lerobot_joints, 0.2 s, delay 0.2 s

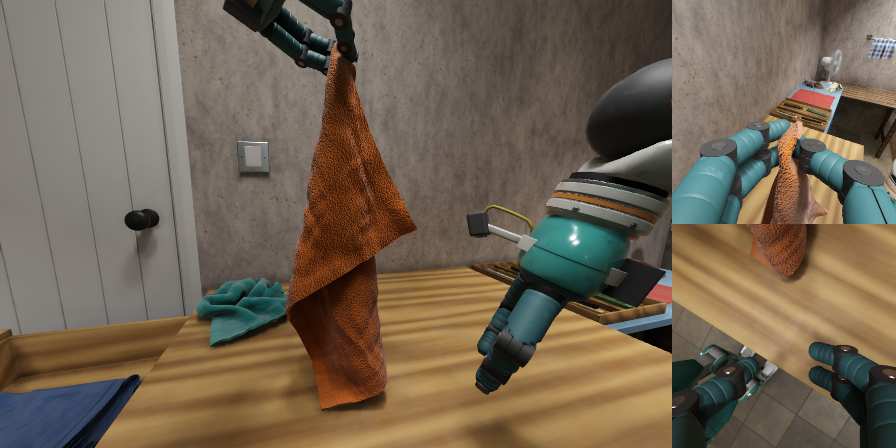R joints 43 63 -30 127 79 -85 112, 381 -185 934, 14 32 -94, 64 -75 -16, 41, tips 0 -30 145, 12 28 146, -12 29 147. L joints 78 43 -30 111 66 -56 112, 512 -48 1269, 53 -81 -26, -84 -54 -1, 0, tips 0 9 145, 12 -2 147, -12 0 147. Torso joints 484. Base. Head -6 9. Camera 201 -9 1100, 98 -10 -15, -10 -99 0
{"right_j1.pos": 43.0, "right_j2.pos": 63.3, "right_j3.pos": -29.9, "right_j4.pos": 126.8, "right_j5.pos": 79.2, "right_j6.pos": -85.5, "right_j7.pos": 112.4, "right_grip.pos": 33, "right_thumb_x.pos": 0.0, "right_thumb_y.pos": -29.6, "right_thumb_z.pos": 145.4, "right_index_x.pos": 11.5, "right_index_y.pos": 28.5, "right_index_z.pos": 146.2, "right_middle_x.pos": -11.5, "right_middle_y.pos": 28.6, "right_middle_z.pos": 146.8, "left_j1.pos": 77.6, "left_j2.pos": 43.0, "left_j3.pos": -30.4, "left_j4.pos": 111.0, "left_j5.pos": 65.6, "left_j6.pos": -55.9, "left_j7.pos": 112.1, "left_grip.pos": 0, "left_thumb_x.pos": 0.0, "left_thumb_y.pos": 9.0, "left_thumb_z.pos": 145.0, "left_index_x.pos": 11.5, "left_index_y.pos": -2.3, "left_index_z.pos": 146.5, "left_middle_x.pos": -11.5, "left_middle_y.pos": -0.5, "left_middle_z.pos": 146.6, "t1.pos": 484.3, "forward.pos": 0.0, "left.pos": 0.0, "turn_left.pos": 0.0, "pan.pos": -5.7, "tilt.pos": 8.7}

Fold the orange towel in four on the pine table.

{"right_j1.pos": 34.4, "right_j2.pos": 69.1, "right_j3.pos": -20.7, "right_j4.pos": 127.6, "right_j5.pos": 84.5, "right_j6.pos": -75.9, "right_j7.pos": 97.4, "right_grip.pos": 35, "right_thumb_x.pos": 0.0, "right_thumb_y.pos": -31.4, "right_thumb_z.pos": 145.4, "right_index_x.pos": 11.5, "right_index_y.pos": 30.1, "right_index_z.pos": 146.2, "right_middle_x.pos": -11.5, "right_middle_y.pos": 30.4, "right_middle_z.pos": 146.8, "left_j1.pos": 77.6, "left_j2.pos": 43.1, "left_j3.pos": -30.3, "left_j4.pos": 111.0, "left_j5.pos": 65.6, "left_j6.pos": -55.9, "left_j7.pos": 112.1, "left_grip.pos": 0, "left_thumb_x.pos": 0.0, "left_thumb_y.pos": -17.1, "left_thumb_z.pos": 129.5, "left_index_x.pos": 11.5, "left_index_y.pos": 19.1, "left_index_z.pos": 133.9, "left_middle_x.pos": -11.5, "left_middle_y.pos": 20.7, "left_middle_z.pos": 133.6, "t1.pos": 484.3, "forward.pos": 0.0, "left.pos": -0.1, "turn_left.pos": 0.0, "pan.pos": -5.7, "tilt.pos": 8.7}
